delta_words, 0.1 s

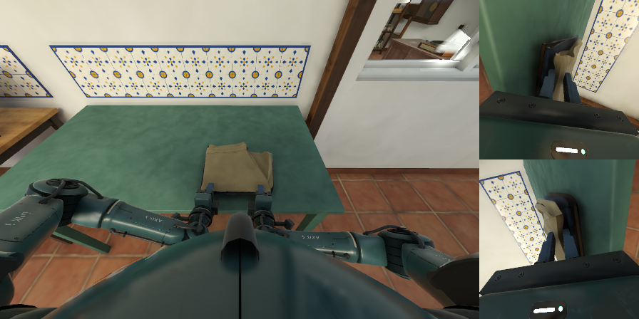R 76 527 319, 6 36 93, -4 93 -36, 17. L -108 528 327, 5 36 93, 4 -93 36, 18. Base. Head 0 48. Camera 1382, 0 74 67, 100 0 0

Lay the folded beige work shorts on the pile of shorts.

R up 2 near 2 tipaway 0 open 2 L up 2 near 2 tipaway 0 open 1 B500500500
